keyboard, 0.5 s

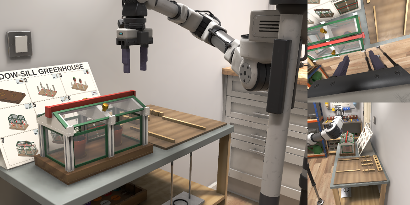R -57 162 1078, 0 100 0, 70 0 72, 60. Base. Camera 446, 0 25 97, 100 -1 0

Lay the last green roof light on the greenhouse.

esc
